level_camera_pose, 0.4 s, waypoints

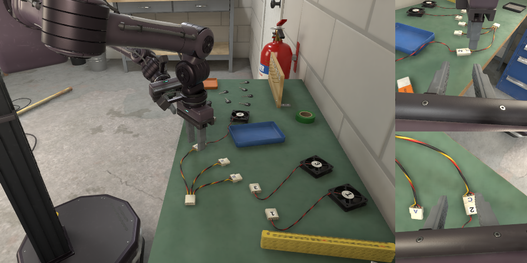R -19 455 682, 1 100 -1, -57 1 82, 41. L -71 418 825, 47 33 -82, -87 2 -49, 35. Camera 491, -2 52 85, 100 3 0
R495614420501600499443501582041 L482604456547533418413502451035

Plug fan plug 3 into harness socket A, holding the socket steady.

R513611403501599483410508544041 L481607447550521416415492448035
